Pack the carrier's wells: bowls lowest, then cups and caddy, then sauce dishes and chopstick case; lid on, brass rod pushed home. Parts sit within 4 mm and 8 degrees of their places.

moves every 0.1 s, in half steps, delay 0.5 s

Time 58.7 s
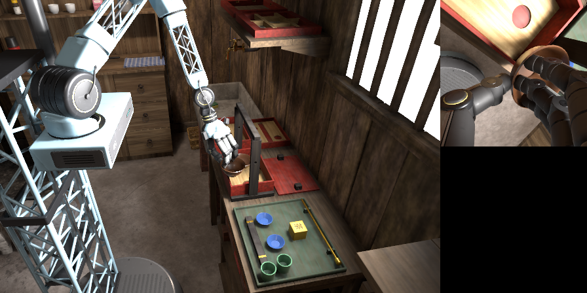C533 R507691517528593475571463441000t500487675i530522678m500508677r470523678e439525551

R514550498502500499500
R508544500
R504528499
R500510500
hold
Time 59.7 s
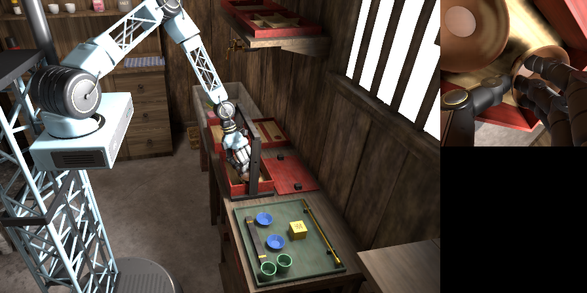C533 R522711525527593474568463437000t500486675i530522678m500508677r470523678e448546557

R498514501492500494500
R499520498
R502520499
R499514498
R499504502
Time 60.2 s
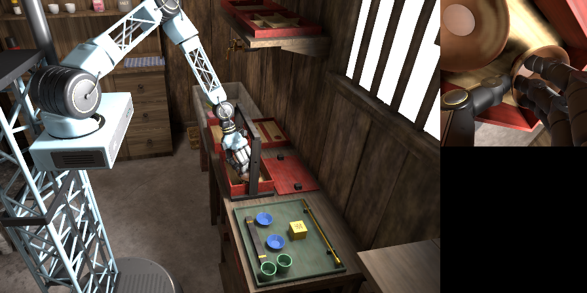C533 R522712525529591472567459438000t500486675i530522678m500508677r470523678e443550561

hold
hold
hold
R501500498t500492499i500506499m500505499r500506499
Rt500494498i500505499r500505499
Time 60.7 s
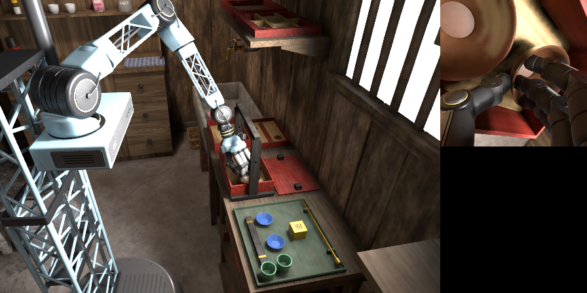C533 R522716524531590470566457439000t500486675i530522678m500508677r470523678e441556563

Rt500494498r500505499
Rt500491499i500506500m500506500r500507500
Rt500495501i500506501m500508501r500505501
Rt500497502i500504501m500508501r500503501
Rm500509502r500500501
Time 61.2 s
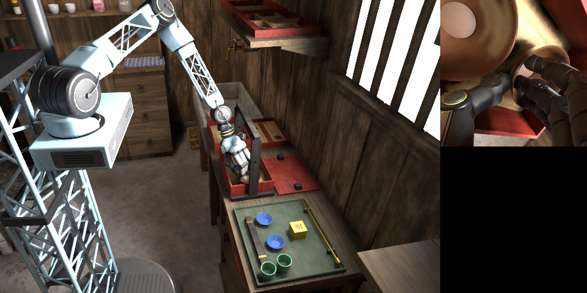C533 R522716525531590470566457439004t500483674i530524677m500510676r470525677e441556563

Rt500501502m500509502
Rm500509501
Rm500508501
Rm500505500
hold
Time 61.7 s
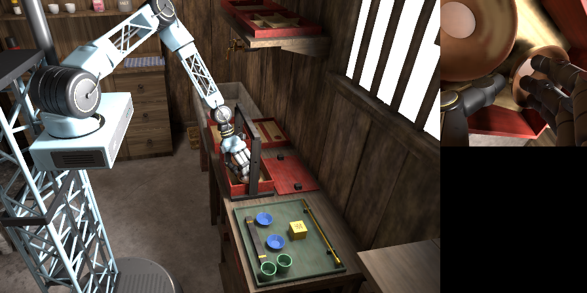C533 R522716525531590470566456439020t500477675i530531677m500520677r470531678e441556563

hold
R493478506
R484454510
R470436512
R457434503
R441442489
